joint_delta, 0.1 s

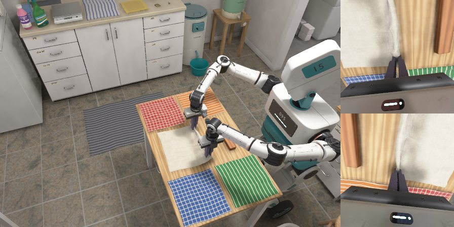R joints 107 43 -108 87 103 -84 -49, 520 -256 832, 1 0 -100, 100 -1 1, 2. L joints 102 -4 -103 58 107 -85 -31, 523 -47 833, 1 0 -100, -100 0 -1, 8. Torso joints 228. Base. Camera 1000 630 2077, -23 -62 -75, -94 34 1

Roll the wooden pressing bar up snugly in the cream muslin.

R537519488541519488517499 L525520510556512491535499 T499 B500500500
